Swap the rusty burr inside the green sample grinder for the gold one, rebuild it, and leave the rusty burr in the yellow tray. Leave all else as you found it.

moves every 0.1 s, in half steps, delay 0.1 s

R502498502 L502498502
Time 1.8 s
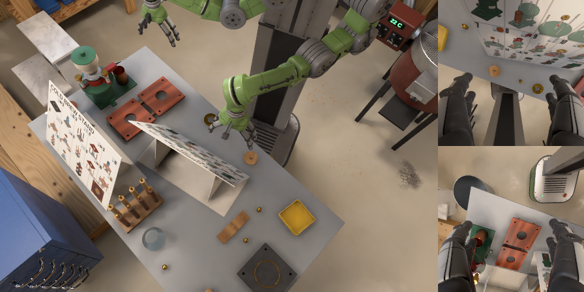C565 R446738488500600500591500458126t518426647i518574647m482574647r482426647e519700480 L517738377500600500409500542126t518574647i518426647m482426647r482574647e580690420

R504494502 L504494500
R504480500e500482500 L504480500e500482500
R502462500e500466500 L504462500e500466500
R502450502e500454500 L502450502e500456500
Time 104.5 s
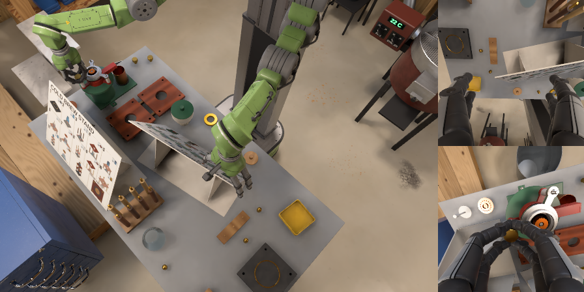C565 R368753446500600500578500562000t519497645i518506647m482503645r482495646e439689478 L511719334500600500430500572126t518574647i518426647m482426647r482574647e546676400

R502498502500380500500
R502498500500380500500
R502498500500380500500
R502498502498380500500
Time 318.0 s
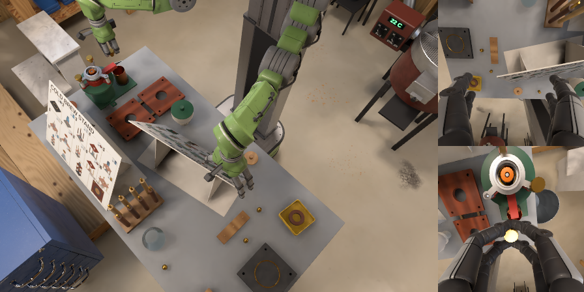C565 R398743469500600500438500579000t519497645i518505646m482504645r482496646e470694494 L512719334500600500430500572126t518574647i518426647m482426647r482574647e547677400

R479506428498460500500
R487516454498476500500
R496520481498490502500
R500518496
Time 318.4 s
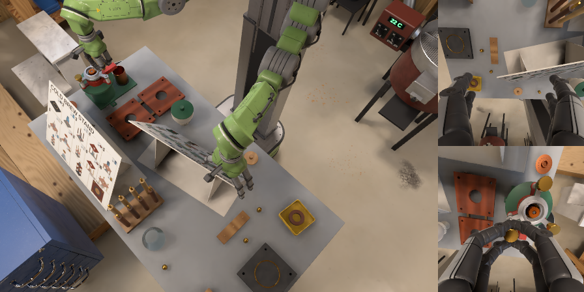C565 R393744452501600501417500556000t519497645i518505646m482504645r482496646e461691486 L512719334500600500430500572126t518574647i518426647m482426647r482574647e547677400

R504512504498500502500
R502502502
hold
hold
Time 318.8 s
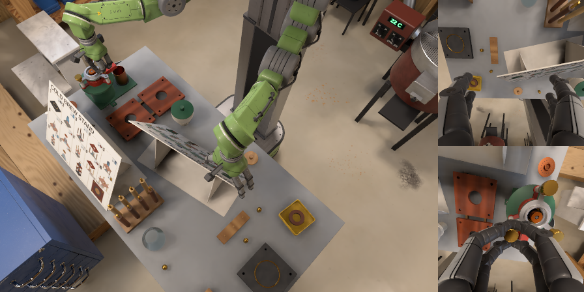C565 R393746452500600500417500555000t519497645i518505646m482504645r482496646e462692486 L512719334500600500430500572126t518574647i518426647m482426647r482574647e547677400

hold
hold
hold
R502512502
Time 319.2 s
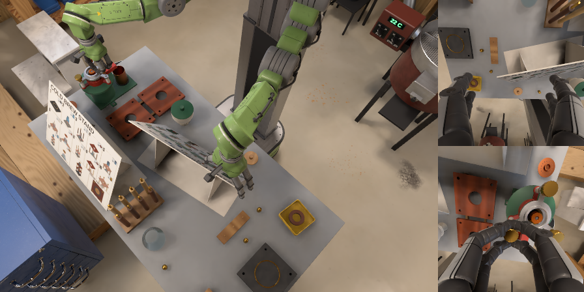C565 R393747452500600500417500555000t519497645i518505646m482504645r482496646e462692486 L512719334500600500430500572126t518574647i518426647m482426647r482574647e547677400

R502524502
R502526502
R502520502
R502510502
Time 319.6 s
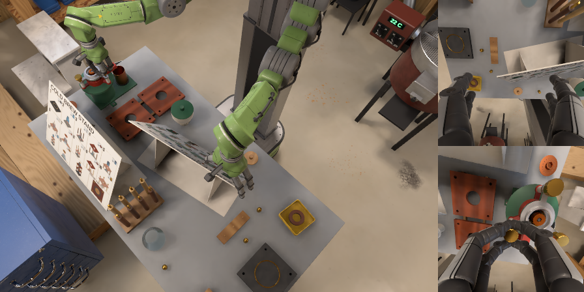C565 R393751452500600500417500555000t519497645i518505646m482504645r482496646e462694486 L512719334500600500430500572126t518574647i518426647m482426647r482574647e547677400

hold
R502500500
hold
R502500500500508500500
